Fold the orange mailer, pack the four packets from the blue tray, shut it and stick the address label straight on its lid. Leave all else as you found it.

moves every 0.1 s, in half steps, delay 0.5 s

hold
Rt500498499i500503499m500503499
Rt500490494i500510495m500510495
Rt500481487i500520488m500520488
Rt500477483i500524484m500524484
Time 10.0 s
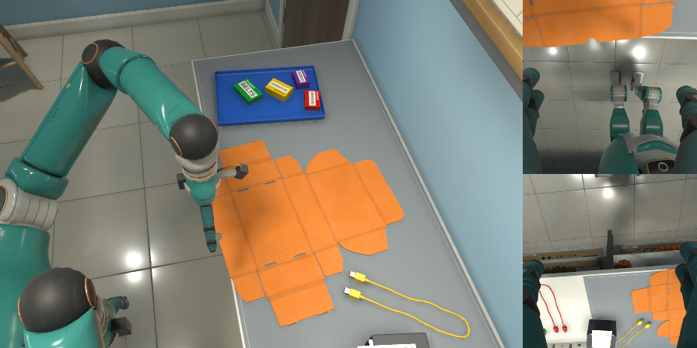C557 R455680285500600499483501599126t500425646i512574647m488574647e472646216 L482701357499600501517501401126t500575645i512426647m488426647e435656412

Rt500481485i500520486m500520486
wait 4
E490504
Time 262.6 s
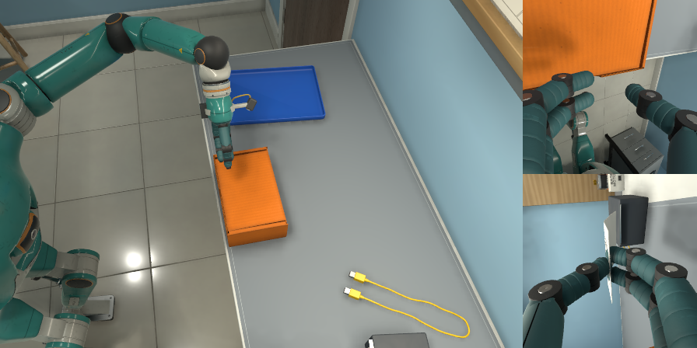C557 R511715287595528509472596496000t500493644i512504645m488504646e405692230 L494714401510584446517445418030t500524645i512477646m488477646e427686468

R485500601500498500500
R485504601502498498500
R484502599502498498500
R484502599
R487504601500498498500
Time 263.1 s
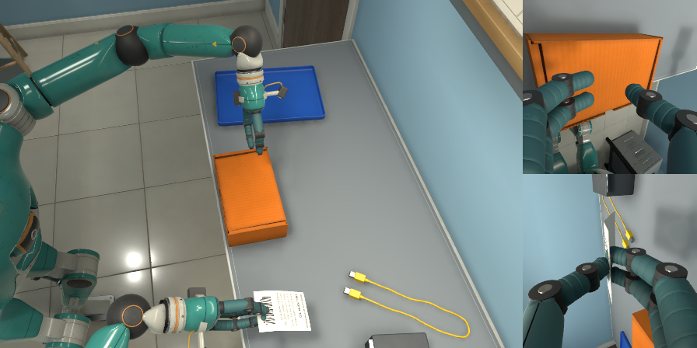C557 R507714315591540515461592493000t500493644i512504645m488504646e422696242 L507716410511584446517445418030t500524645i512477646m488477646e432687462

R485502601
R484502599502498498500
R484502599
R484504599502498498500
R483504601
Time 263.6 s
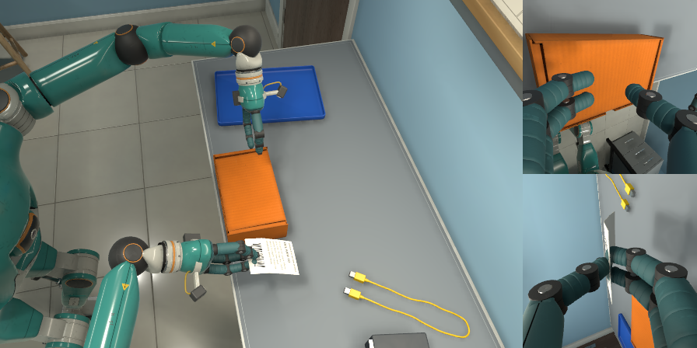C557 R503715343591539516462592493000t500493644i512504645m488504646e439702263 L507716410511584447517446418030t500524645i512477646m488477646e432687462

R481506599501498496500
R474510596501498492500
R469514587501498492500
R479508553501500494500
R492502517
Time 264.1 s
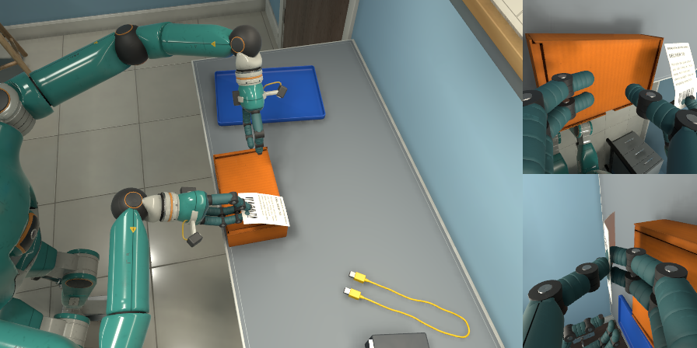C557 R500715367591537518464593493000t500493644i512504645m488504646e447704283 L507716410511584447517446418030t500524645i512477646m488477646e432687462

hold
hold
R505514495498498516500
R509526493494498531500 L501502494
R503528492492500535500 L505508463
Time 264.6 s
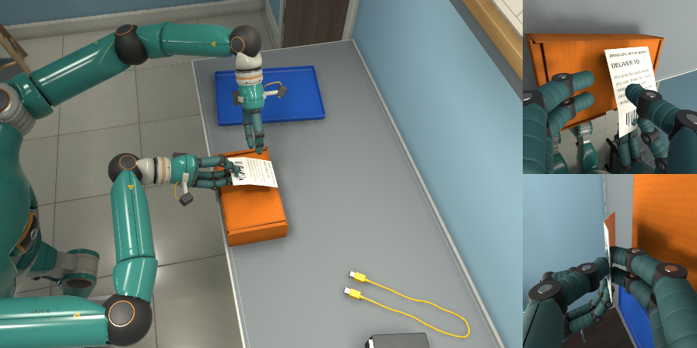C557 R493717391593531519470595494000t500493644i512504645m488504646e449706306 L507716410511584447517446418030t500524645i512477646m488477646e432687462

R491528495492500535500 L509514430
R487530496492500533500 L506520423
R490532497494500529500 L501526431
R492532499495500525500 L491534449
R496530499495500521500i500477487m500474484 L485540466e499512506
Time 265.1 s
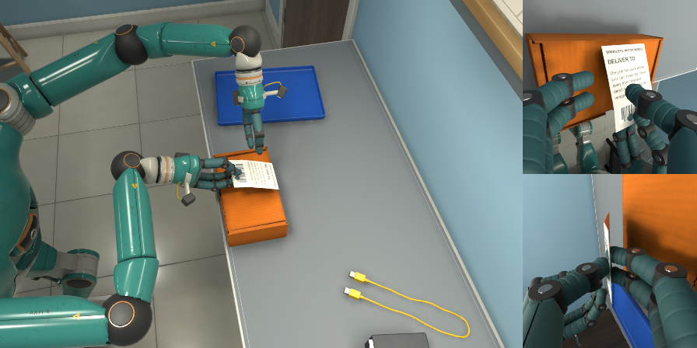C557 R494722389587545518456589491000t500493644i512504645m488504646e449706305 L507716409511584447517446418030t500524645i512477646m488477646e433687461

R498518500498500512500 L488538485
L492530497
L496528501
L496528502
L498520502
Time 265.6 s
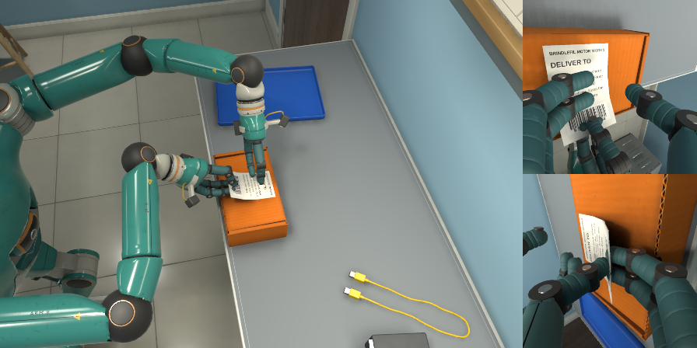C557 R491731389572568515433573486000t500493644i512504645m488504646e449707307 L507723391511584447517446418030t500524645i512477646m488477646e436690456

hold
Li500495502m500496502
Li500493502m500495502
Rt500521488i500483491m500480489 Li500492503m500494502
Rt500507497i500494498m500493497
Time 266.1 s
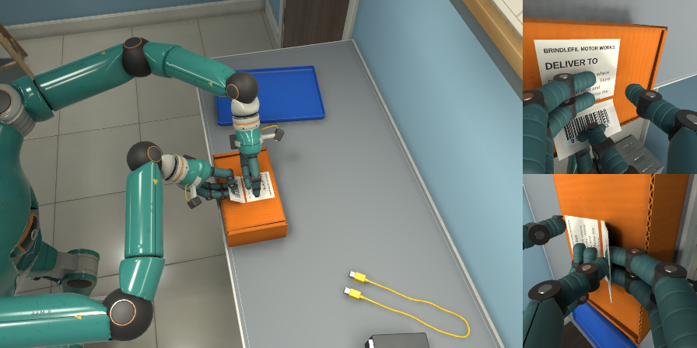C557 R491732389569571514431571486000t500493644i512504645m488504646e449708308 L505730390512584446517445418026t500524645i512481645m488480645e435693459

R502498502t500499500i500501500m500501500 Li500491503m500493502
R504496501t500498500i500502500m500502500 Li500490503m500492503
R504494501t500497500i500503500m500504500 Li500490503
R504496501t500496500i500504500m500504500 Li500489503m500492503
R500498500t500493500i500509500m500511500 Li500489503m500492502
R485490496i500510500m500512500 Li500488503m500491502
R469482494i500510500m500511499
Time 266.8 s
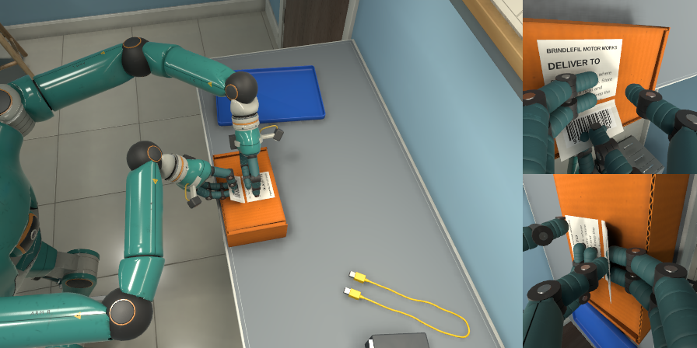C557 R491732389569571514431571486000t500491645i512506646m488505647e449707308 L505730390512584447517445418027t500524645i512481645m488480646e435693459

R448474491t500498501i500508500m500509499 Li500487503
R436466486500498498500 Lm500490502
R440460471503498490500m500501498 Li500486503
R450458458505500479500i500498499m500498498e503478459 Li500486503m500488503
R459460447506500471500i500496500m500496498e501462447 Li500490502m500487504
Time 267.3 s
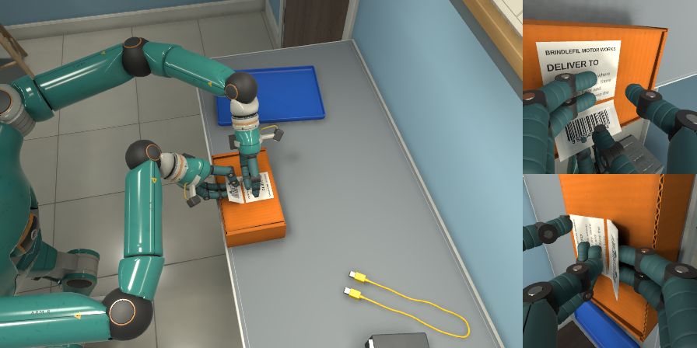C557 R489730388570571514431571486016t500484645i512517646m488517648e449707307 L505730390511584446517445418027t500524645i512480646m488479646e435693459

R469464446506500469500i500495500m500494498e499464448 Li500505499m500484505
R481480464504500481500m500494499e499480464 Li500509498m500487503
Rm500495500 Li500509498m500503499
R500498498m500496500 L500498502m500508498
R502500500i500499500m500497500 Lm500508498
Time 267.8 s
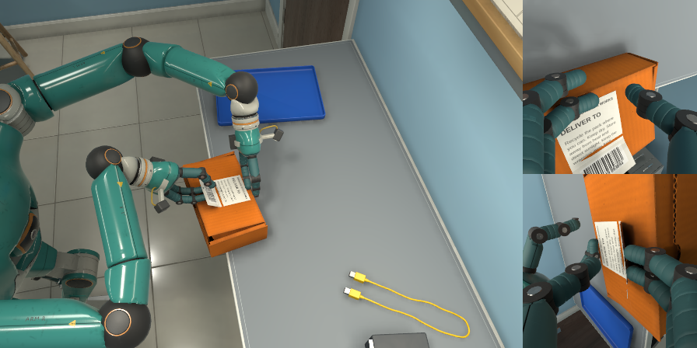C557 R476720379579559517443581488022t500483646i512520646m488522646e449701299 L505731390511584447517446418033t500524645i512467649m488480646e435693458

hold
Rm500498500
hold
R502500500m500499501 Lm500501500
hold
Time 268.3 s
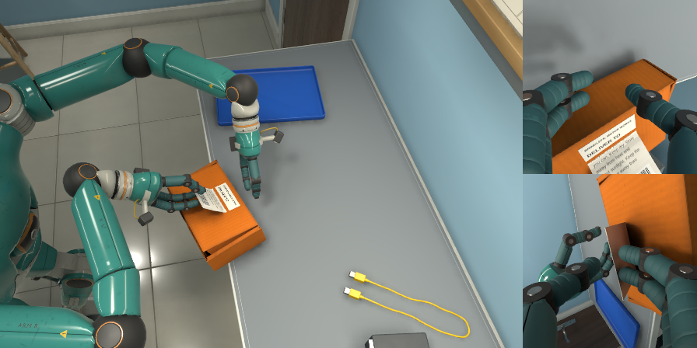C557 R473717375584552518449586489016t500483646i512516647m488516646e449698295 L505732390511584447517446418031t500524645i512476647m488474647e435693459

Rm500500501
hold
Rm500501500
hold
hold
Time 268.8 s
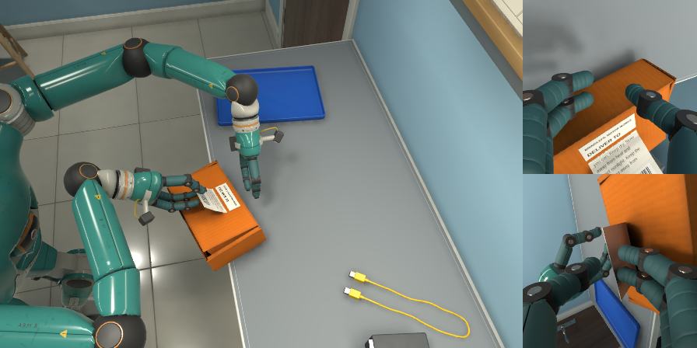C557 R474717375584552518449586489016t500483646i512516647m488514646e449698295 L505732390511584447517446418030t500524645i512477647m488477647e435693459

Rm500501500
hold
hold
hold
L500478488500492500500
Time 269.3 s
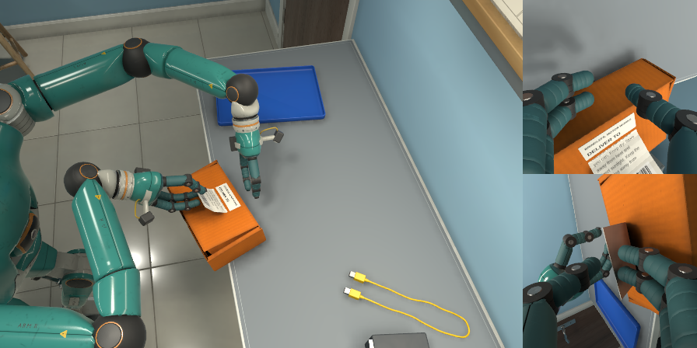C557 R474717375584552518449586489016t500483646i512516647m488515647e449698295 L505732390511584447517446418030t500524645i512477647m488477647e435693459

L498460472500484500500
R500500500 L491462459500482500500
L486476451500480500500
L483482448500478500500
L481488446500480500500
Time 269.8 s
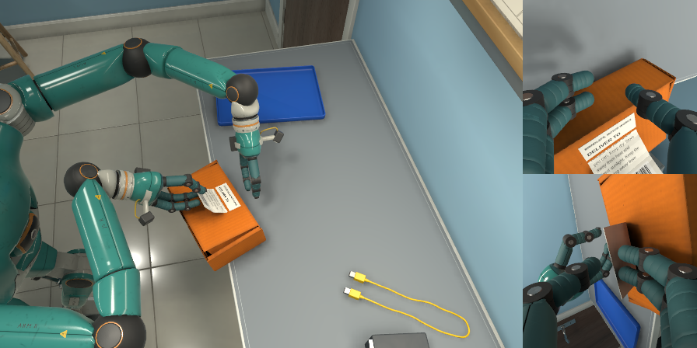C557 R474717375584552518449586489016t500483646i512516647m488516647e449698295 L505732390511584447518446418030t500524645i512477647m488477647e435693459

L477496446500480500500
L474504451500480500500
L480516468500488500500
Rm500501499 L492526487
R506506501 L504526498498498502500
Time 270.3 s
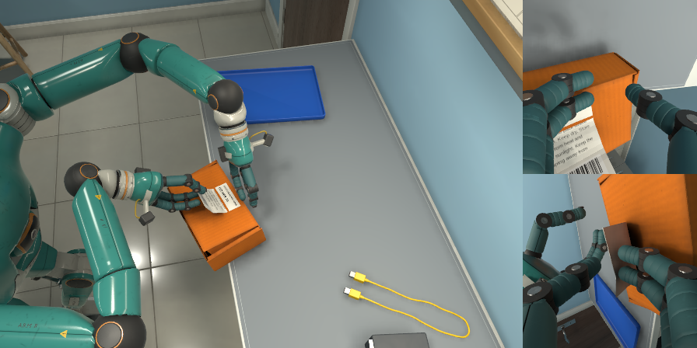C557 R474717375584552518449586489016t500483646i512516647m488516647e449698295 L502723376522584450534446423030t500524645i512477647m488477647e436687456

R510510503 L512522500m500499500
R510512503 L516522502500500500500
R509512505 L515522504m500496501
R507510505m500500501 L511522505
R504506503 L508522503m500494501
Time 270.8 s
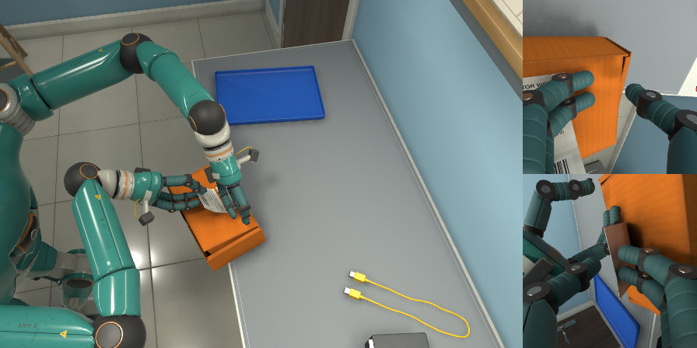C557 R474717375584552517449586489016t500483646i512516647m488516646e449699295 L498727369527584453542445427028t500524645i512477647m488479646e436687455

R504504501 L506518503i500496501
Li500494502m500493502
Li500493502
L504516501i500492503m500492503
Li500491503m500491503
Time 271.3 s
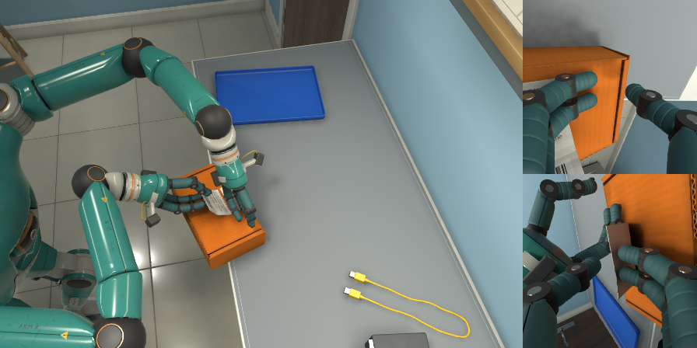C557 R476720375584552517449586489017t500483646i512516647m488517646e449700294 L501730369527584452542445427026t500524645i512481645m488480646e437689454

Rm500499500 Li500490503m500490503
R508500501 L508518503i500490503
R514500502 L515518504i500489503m500490503
R517502504 L519518506i500489503m500490503
R517502504 L517520506i500489503m500489503
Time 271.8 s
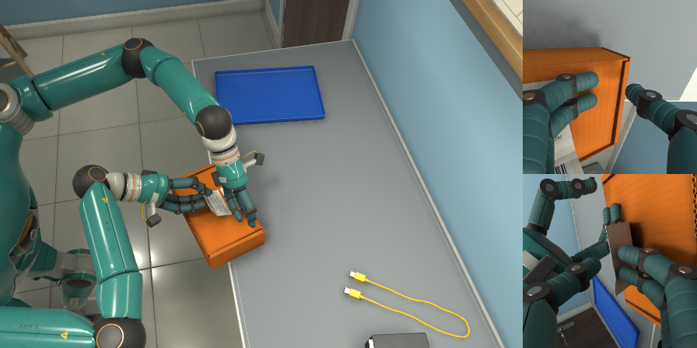C557 R477720375584552518449586489017t500483646i512516647m488516647e449700294 L501730369528584453542445428026t500524645i512481645m488480646e437689454

L517522508i500489503
L517522508i500489503
Li500489503
Li500488503m500490502
hold
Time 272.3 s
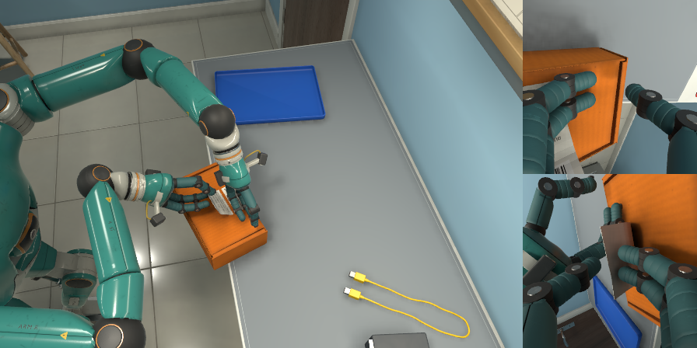C557 R479720376584552518449586489016t500483646i512516647m488516647e449700294 L503730370528584452542445428028t500524645i512479646m488478646e438689452

hold
Li500488503m500489502
Li500487503
R504502501
hold
R504504501 Li500487503
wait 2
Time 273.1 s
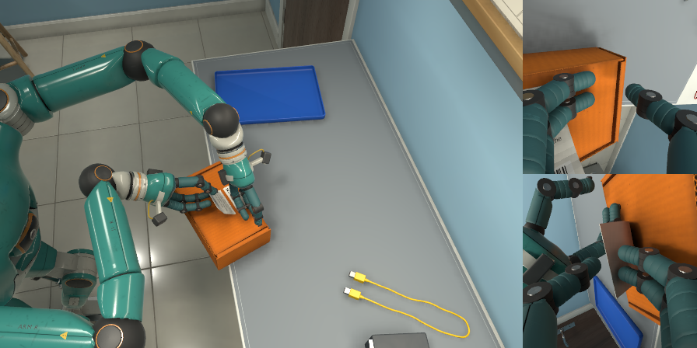C557 R479720376584552518449586489016t500483646i512516647m488516647e449700294 L505730370528584452542445428029t500524645i512478646m488478647e438689452

R509502507500504500500 L511524507500504502500i500487503
R516500512500508500500 L519522510500510502500
R522500517500512500500 L526524513502512500500i500487503
R527502521500514500500 L528524515502514500500
R527502523500514500500 L528524517500514500500i500487503
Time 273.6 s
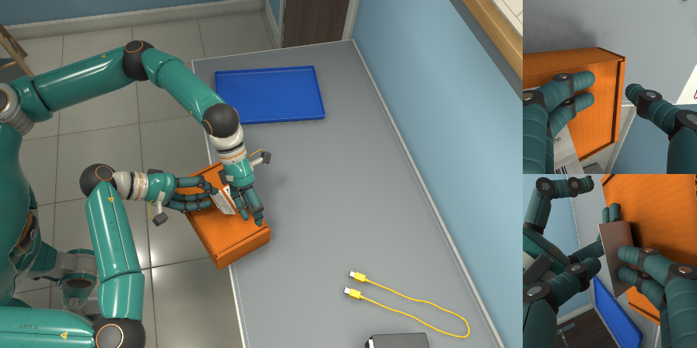C557 R480720376584552518449586489016t500483646i512516647m488516647e449700294 L505730370528583452542445428029t500524645i512478646m488477647e438689452

R527502525500516500500 L530522516500516500500
R530502526500516500500 L531524518502518502500
R532502528500516500500 L530524516502518500500m500491501
R532502526500516500500 L530524516500516500500
R530502526500516500500 L531524518500516500500m500490502
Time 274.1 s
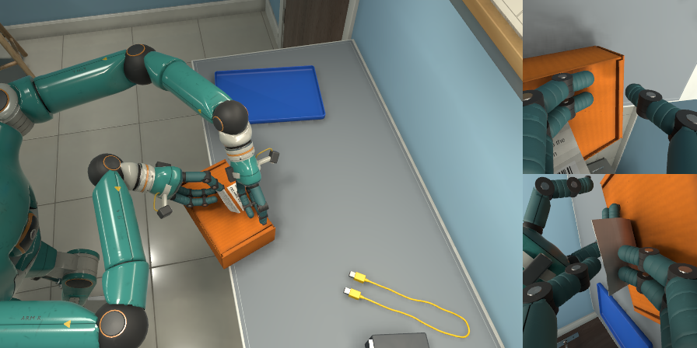C557 R484720380585551509449586494016t500483646i512516647m488516647e449700303 L509729372523584450535445424030t500524645i512477647m488476647e440691448

R527502525500514500500 L528526517500516500500
R525504523500512502500m500502501 L524524515500516500500m500488503
R523504521502512502500m500505501 L522524513502512500500
R520504518500510500500m500507502 L520524512502510500500m500486504
Rm500503501 Li500504499
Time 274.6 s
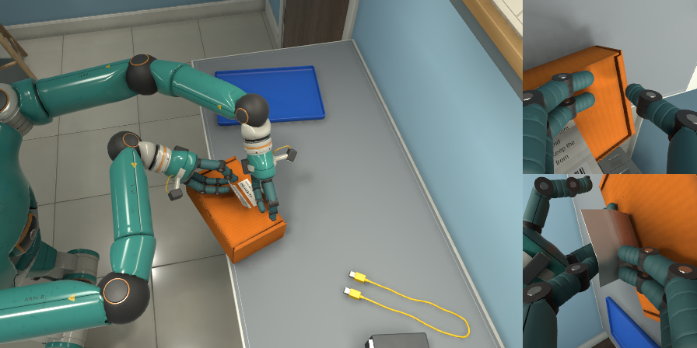C557 R492720387586551496449586502016t500483646i512516647m488515647e448698317 L515729375515584447523445420029t500524645i512477647m488479646e443692439

R504502503m500501500 Li500510498m500482505
Rm500501500 Li500511497m500481504
Lm500480504
R500502498 Li500503499m500479504
R489504489500498500500 Lm500478505
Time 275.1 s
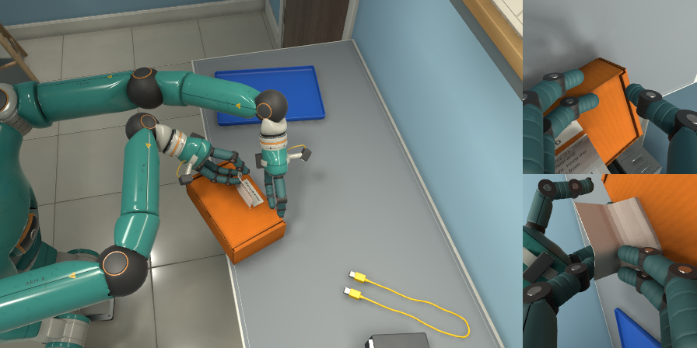C557 R498720392585551486449586508016t500483646i512515646m488515646e446697326 L520730377508584446514446417033t500524645i512465649m488482645e445692430

R478504483 Lm500477504
R473504481500496500500 Lm500476504
R476504483500496500500 Lm500476504
R486504488 Lm500475504
Lm500475504
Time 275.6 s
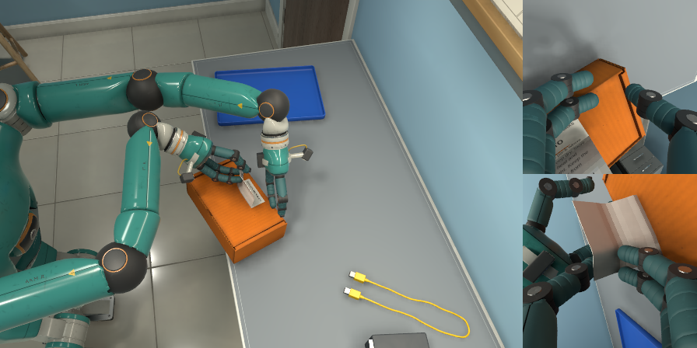C557 R497720391585551487449586508016t500483646i512516647m488516646e446698325 L520730377508584446514446417028t500524645i512477646m488482645e445692430

R502502502500500502500 Lm500474504
Lm500473504
R500502500 Lm500472504
R487502490500496500500
R473504479500494502500 Lm500471504
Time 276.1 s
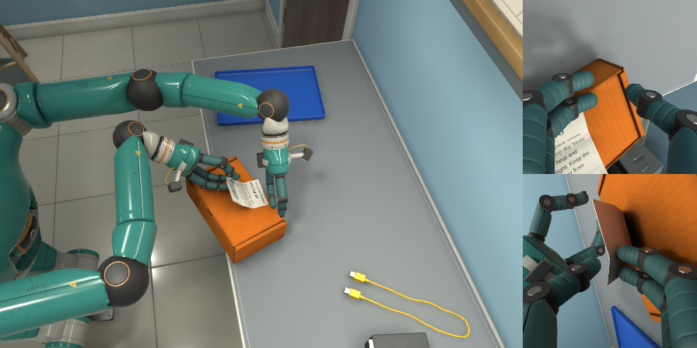C557 R491721387585551489449586506016t500483646i512516647m488516646e447699320 L520730377508584446514446417028t500524645i512477646m488481646e445692430

R466506474501494504500e506492469
R465506476501492504500e506478467 Lm500470504
R465504476501492504500e504474469
R469504478499494504500e503474473 Lm500470503
R482504486e502480482 Lm500469503
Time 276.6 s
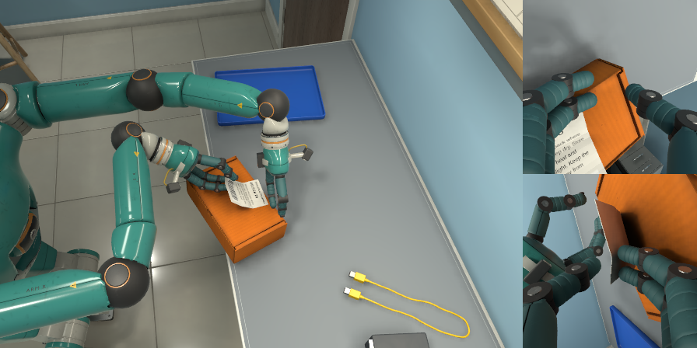C557 R489721386585552491449586506016t500483646i512516647m488516646e448700317 L520730377509584446514445417028t500524645i512477646m488480646e445692430

R496504497
Lm500469503
hold
R498500500500498502500 Lm500468502
R474500501499488510500e500478486 L501518506
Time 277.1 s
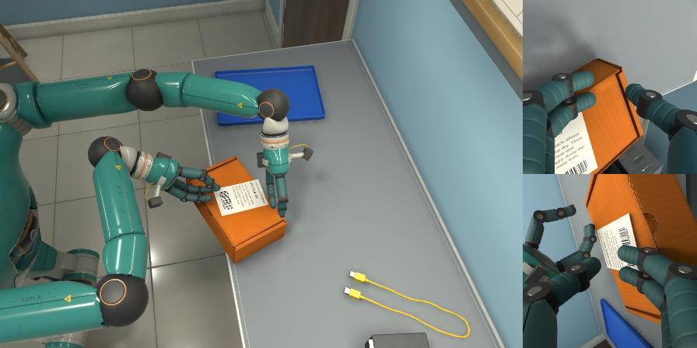C557 R479722380584554497446584502016t500483646i512516647m488516646e449694310 L520729377509584446514445417029t500524645i512477646m488479646e445691430

R448502501498480518500e497454480 L499514504
R436500500499476520500e495444476 L494510503m500468502
R434504502499476522500e493450477 L495508505e500506514
R441522510497476525500e496478486 L497506506e498500512
R450542519495476523500 L499502506m500475502
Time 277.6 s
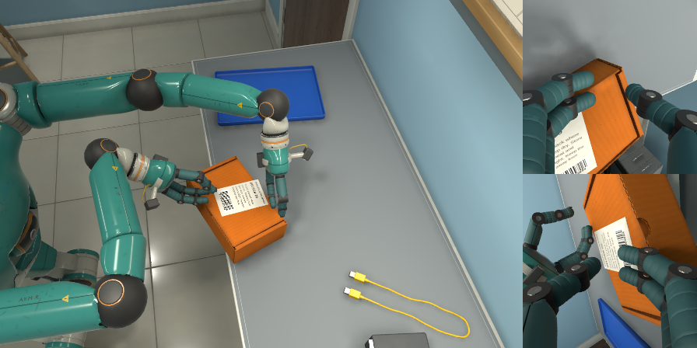C557 R477722379583556498444583501016t500483646i512516647m488516646e449692308 L520729377509584446514445417029t500524645i512477646m488479647e445691430

R465558525496480519500 L501490506m500477502
R479566525498486512500 L499480508m500482501
R494572519499492506500 L493474525m500489500
R504570516 L486472544m500507499
R505544509 L483470553m500521498
